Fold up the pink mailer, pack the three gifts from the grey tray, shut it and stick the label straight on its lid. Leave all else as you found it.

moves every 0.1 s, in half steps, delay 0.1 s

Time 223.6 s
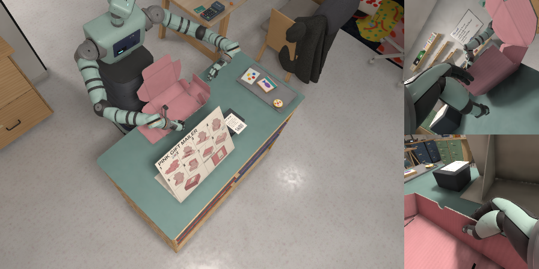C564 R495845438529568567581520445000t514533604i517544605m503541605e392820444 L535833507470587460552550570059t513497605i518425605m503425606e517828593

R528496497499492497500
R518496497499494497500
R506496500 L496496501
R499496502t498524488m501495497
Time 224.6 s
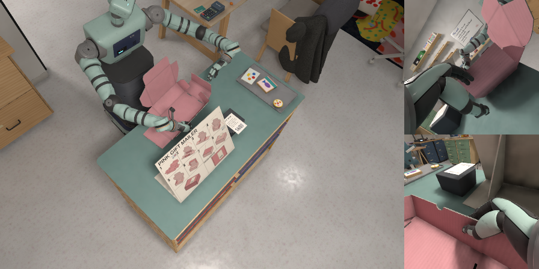C564 R502845437524568569585519452000t513532604i518544606m503541605e404816449 L535833507470587460552550569059t513497605i518425605m503425606e517828593

Rt500499500i499502500m500502500
Rt499498500i500502500m500502500
Rt499495500i500507500m500507500
Rt499489500i500511499m500513500
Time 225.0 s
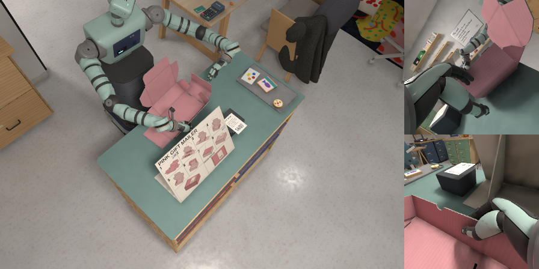C564 R502845437524568569585519452003t513530604i517547606m503544605e404817449 L535833507470587460552550569059t513497605i518425605m503425606e517828593

Rt500485500i500515499m500516500
Rt500482500i501517500m500518500
Rt500482500i501517500m500517500
Ri501513500m500514500
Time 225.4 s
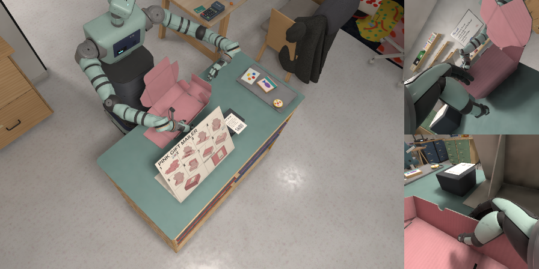C564 R502845437524568569585519452039t513513605i517565605m503564605e404817449 L535833507470587460552550569059t513497605i518425605m503425606e517828593

Rt500494500i500507500
hold
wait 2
R496494501
R494480492
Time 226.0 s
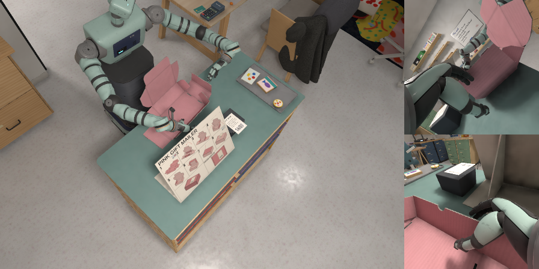C564 R502845437524568569585519452058t513504605i518575605m503575605e404817449 L535833507470587460552550569059t513497605i518425605m503425606e517828593

R492462485
R490452480
R487448475498498499500
R473452474492490499500
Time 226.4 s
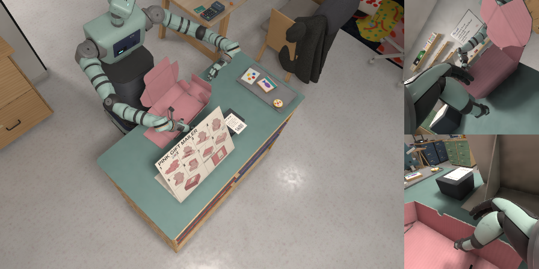C564 R501839434524568569585519452058t513504605i518575605m503575605e405813448 L535833507470587460552550569059t513497605i518425605m503425606e517828593

R456456475486480497500
R446464478480474496500
R441472482478472497500
R440476484478470497500
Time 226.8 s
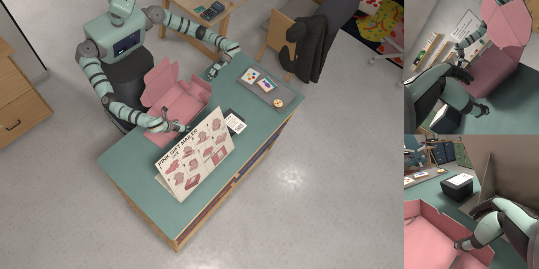C564 R494830427517575565591513462058t513504605i518575605m503575605e402807445 L535833507470587460552550569059t513497605i518425605m503425606e517828593

R442476485476470496500
R442476485476470496500e475484485
R440476484478470497500
R440476484478470497500
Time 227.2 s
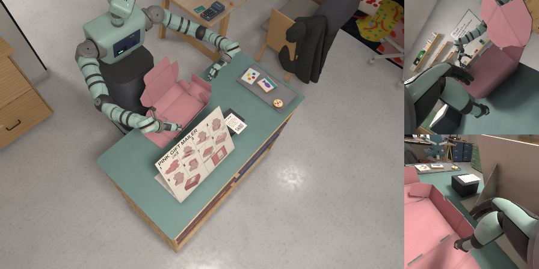C564 R481826423506585552598505481058t513504605i518575605m503575605e395806441 L535833507470587460552550569059t513497605i518425605m503425606e517828593

R440478484478468497500
R439480488478468495500
R437484492479470493500
R434492501482470492500
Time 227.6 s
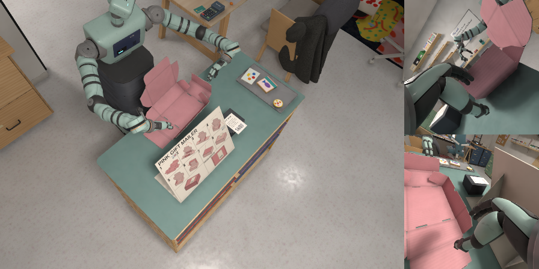C564 R468822419498593537600500505058t513504605i518575605m503575605e387804438 L535833507470587460552550569059t513497605i518425605m503425606e517828593

R431502511485468489500
R429510518485468487500
R425514521486468485500
R425516523489468484500
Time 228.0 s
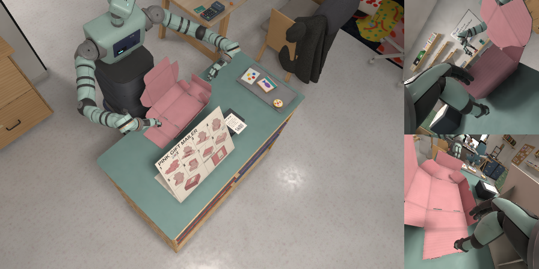C564 R453822420500597524596493528058t513504605i518575605m503575605e374808436 L535833507470587460552550569059t513497605i518425605m503425606e517828593

R427516524491468484500
R427516524490468486500
R429516525488468485500
R433518530488468485500
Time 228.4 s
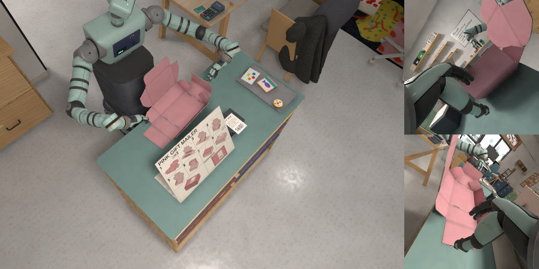C564 R437826424507599515585486551058t513504605i518575605m503575605e358815436 L534833507470587460552550569059t513497605i518425605m503425606e517828593

R440520541487468487500
R458526564482470490500
R477530587478472491500
R491532602475474492500
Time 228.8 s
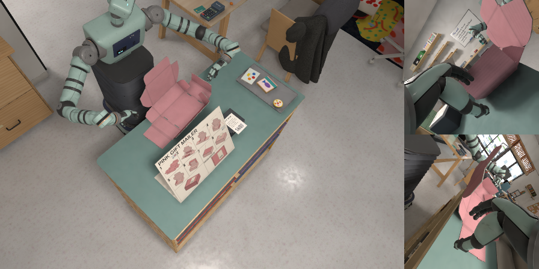C564 R425831433515599505568486572058t513504605i518575605m503575605e344820440 L534833507470587460552550570059t513497605i518425605m503425606e517828593

R502532608473476493500e495546522
R516530602476482490500e513552519
R530526594480488485500e528556518
R544522584483492482500e542560518
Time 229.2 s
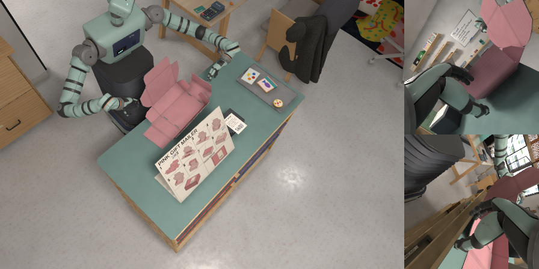C564 R425839454523597488554498584058t513504605i518575605m503575605e342830445 L534833507470587460552550569059t513497605i518425605m503425606e517827592

R556516573486496478500e554558522
R559512568489500477500e558558528
R559510564488500479500e561556533
R559508562491500482500e566548530
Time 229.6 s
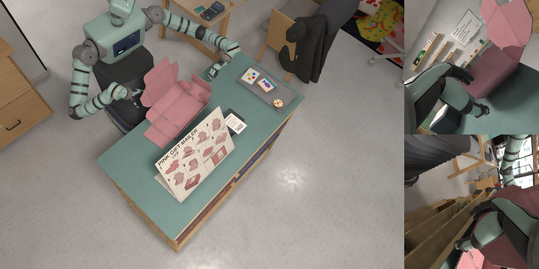C564 R437843470537590477551501586058t513504605i518575605m503575605e352842450 L535833507470587460552550570059t513497605i518425605m503425606e517828592

R560506560494500485500e569538527
R559504558496500488500e569532527
R558502555495500490500e568526531
R549502550496500492500e559520530
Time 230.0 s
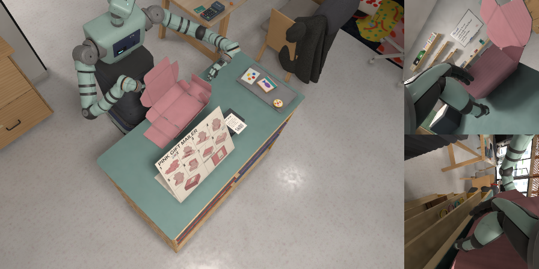C564 R451845483547584472551500586058t513504605i518575605m503575605e366851456 L535833507470587460552550570059t513497605i518425605m503425606e517828592

R539500542496500492500e546516526
R521498524e526510517
hold
hold
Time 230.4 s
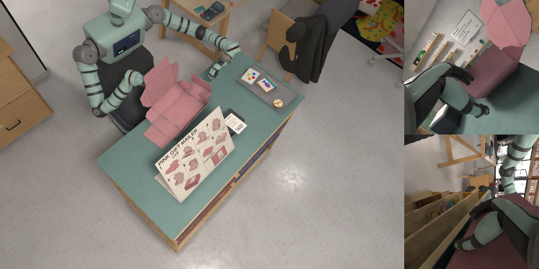C564 R460845492550581469551501586058t513504605i518575605m503575605e376854461 L535833508470587460552550569059t513497605i518425605m503425606e517828592

hold
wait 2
R498498499
R498500499
hold
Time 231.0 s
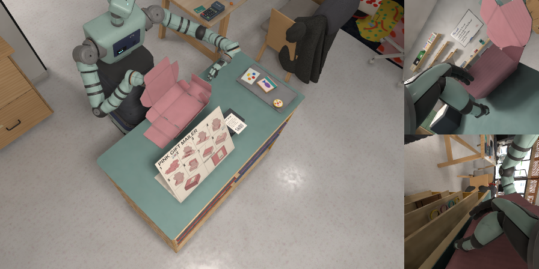C564 R460845492551581470551500586058t513504605i518575605m503575605e376854461 L535833508470587460552550569059t513497605i518425605m503425606e517827592

hold
hold
R509490492
R520484485502500501500 L494496500
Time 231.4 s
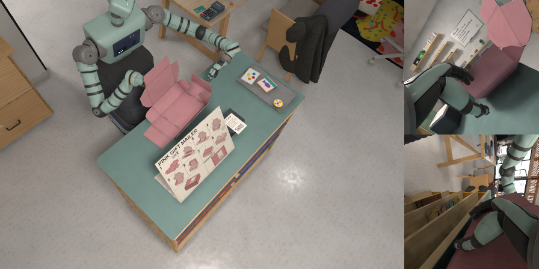C564 R460846491551581470551500586058t513504605i518575605m503575605e376854461 L535833507470587460552550569059t513497605i518425605m503425606e517827592

R522478484504500506500 L478500503
R518474485506500508500 L461502508500502500500
R518472485505500510500 L454500504
R518474483507500511500 L453498495
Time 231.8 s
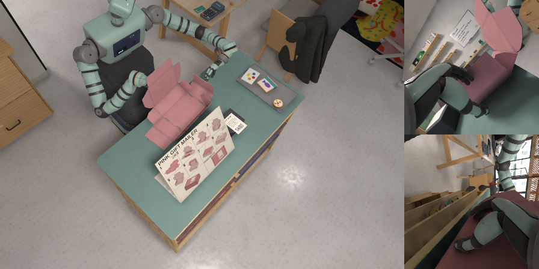C564 R465841488547584472551500586058t513504605i518575605m503575605e381849457 L529834508470587460552550569059t513497605i518425605m503425606e516829595

R518476483507500511500 L460492482
R518480485507500511500e528474491 L467488472
R509486491 L473488468
L473490468497500501500
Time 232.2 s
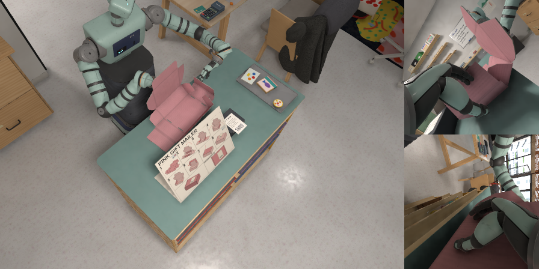C564 R469837484539589477551500586058t513504605i518575605m503575605e388841453 L522833504470587460552550569059t513497605i518425605m503425606e515832595

L470492469
L472494470497500501500
L474498470i500499500
L476504471497500501500
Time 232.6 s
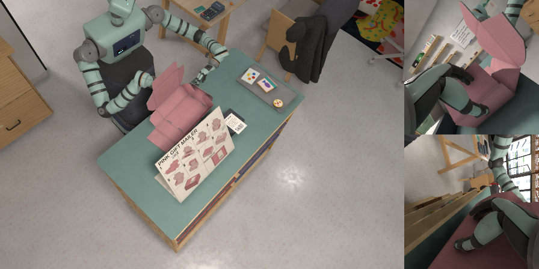C564 R469837484539589477551500586058t513504605i518575605m503575605e388840453 L516832497469586459552551568059t513497605i518426605m503425606e515833590

L477506473
L480506478497500501500
L481508481
L483510482m500500499
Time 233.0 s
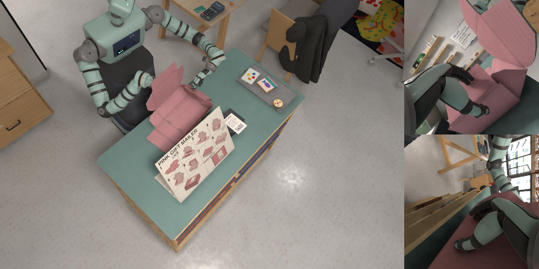C564 R469837484539589477551500586058t513504605i518575605m503575605e388841453 L512834491468585458551553567059t513497605i518425605m503425606e513835586

Rm500501500 L485510482
L487508487m501501500
L492504493
hold
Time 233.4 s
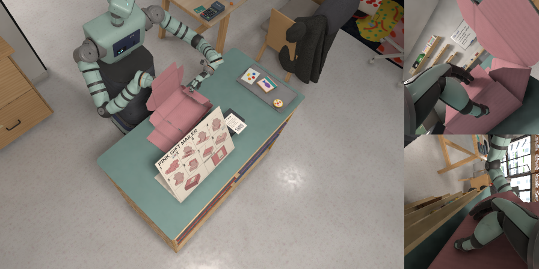C564 R469837484539589477551500586058t513504605i518575605m503575605e388841453 L509836487468585458551553567060t513497605i518425605m503423605e512837583

Lm500503500
hold
R495498503t500503500i500497500m500497500
R479498506t500508500i500492500m500492500 L505494510m500503501
R460498506t500504500i500496500m500494500 L513490519m500504501
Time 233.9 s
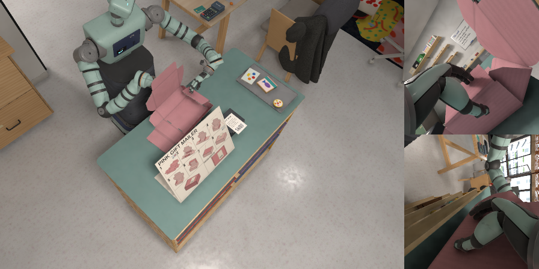C564 R469837485539589477551500586058t513504605i518574605m503575605e388841453 L509836487468585458551553567060t513497604i518425605m503423605e512837583

R441496501502502501500t500511500i500494500 L515488526
R428496489506504500500t500501500i500498500m500498500 L516486528
R420496456513506498500t500504500i500495500m500495500e410516491 L518488527
R415496427518510497500t500502500i500496500m500495500e392518500 L518492527
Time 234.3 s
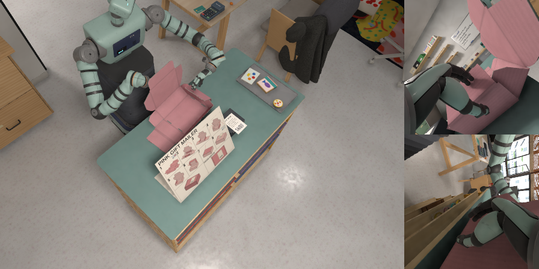C564 R457837484539589478553498585042t513513605i518567605m503569605e377841450 L513834492468585458551553567058t513497604i518425605m503427606e513835586

R415494415520512496500t500507499i500495499m500498499e389510505 L517494525m500499500
R415494413522512497500t501518497i500489498m500495499e392506513 L515494524m500498500
R424496411531518496500t500502500i500498500m500499500e406510521 L509496516
R435494411540524492500t499495501i500503501e425512528
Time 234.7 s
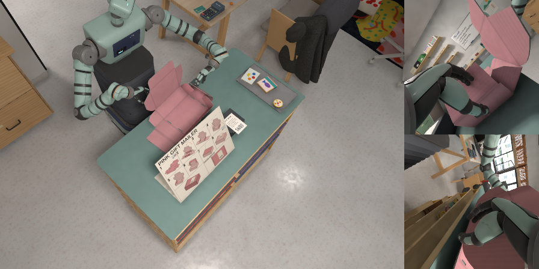C564 R439836467541591488559484579029t513520604i518560605m503564605e353844451 L517833498468585458551553567058t513497604i518425605m503426606e514834591

R453494419547528491500e451516528
R470496431551532492500e474520527
R479498438554532491500
R484498442554532489500
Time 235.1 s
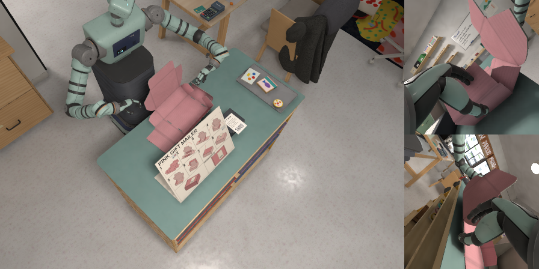C564 R429836450546588511571456555034t512516605i518563605m503563605e341848457 L517833498468585458551553568059t513497604i518425605m503425606e514834591

R492502453554532491500
R504506470554532491500
R520514490554532491500
R534520505552532490500 Li500501500
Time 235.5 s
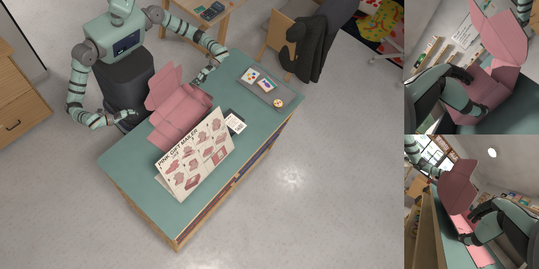C564 R428836440558575534575436514035t512516605i518563605m503563605e339853463 L517833498468585458551553568059t513497604i518425605m503425606e514834591

R541522516552532490500e529554565
R542522520552532490500
R538520519543528491500
R528516516534520492500
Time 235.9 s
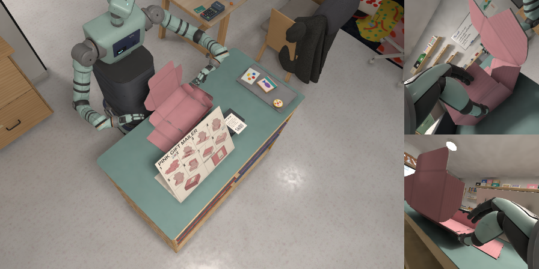C564 R437841443572554544568434469035t512516605i518563605m503563605e344864476 L517833498468585458551553568058t513497604i517425605m503425606e514834591

R514506509518512496500
Li500499500
R499498502500500500500
hold
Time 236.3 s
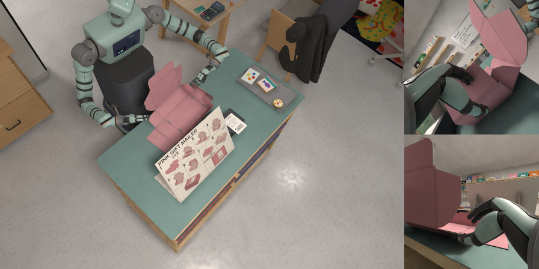C564 R441843445578544545562438452035t512516605i518563605m503563605e346868483 L517833498468585458551553567058t513497604i517425605m503425606e514834591

hold
hold
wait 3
R514518496t500507500i500494500m500495500
R532538492
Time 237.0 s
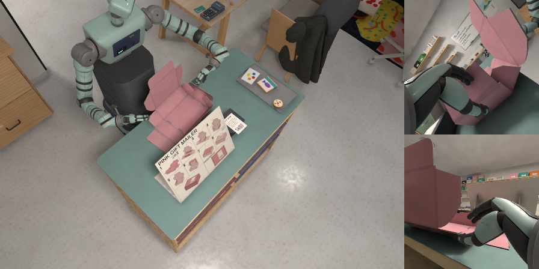C564 R442843445578544545563438452034t512516605i518563606m503563605e346868483 L517833498468585458551553567059t513497604i517425605m503425606e514834591

R541532510t500506500i500494500m500495500
R544516532t500506500i500494500m500495500
R542508544i500494500m500495500
R534504543t500505500i500494500m500495500e529512527
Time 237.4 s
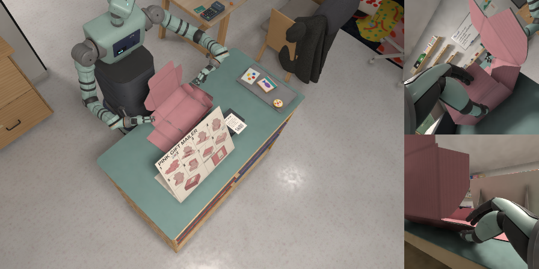C564 R451850449578544545563438452019t513524605i518555606m503556605e353870486 L518833498468585458551553568059t513497604i517425605m503425606e514834591

R519500525t500506500i500494500m500495500
R506498508t500506500i500494500m500495500
Rt500506500i500493500m500495500
Rt500506499i500493499m500495500
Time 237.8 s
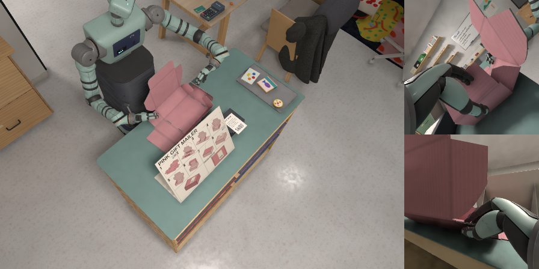C564 R455850453578544545563438452006t513530605i518547606m503550605e357871490 L518833498468585458551553567059t513497604i518425605m503425606e514834591

Ri500495499m500499500
Rt502514495i499491496m500496498
Rt504527486i498483491m501491495
R498496499t506535478i498477486m501488493
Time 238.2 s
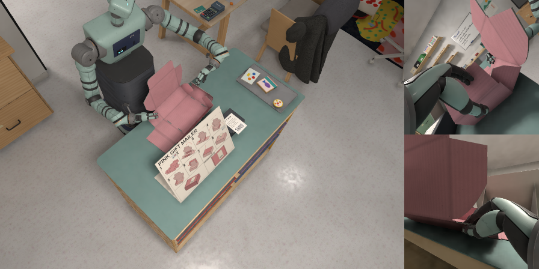C564 R455850453578544545563438452000t512533605i517543605m503549605e357871490 L518833498468585458551553567059t513497604i517425605m503425606e514834591

R501492498503500503500t506534479i498478487 L501498496
R503488497504500506500m500487493 L507498492
R506486496507500511500 L510496489
R508484494512500515500i498478487 L513496487503500499500
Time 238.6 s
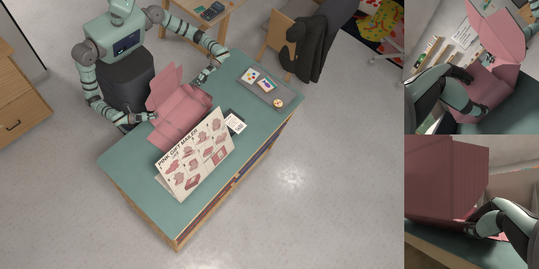C564 R456849452576545546564441451000t511535604i518542605m504548605e357871488 L519833497468585458551553567059t513497604i518425605m503425606e514834590

R509482492516500520500 L513496487
R509482491518500523500 L513496487
R509486492518500523500 L510496489
R509488492516500520500 L509496491
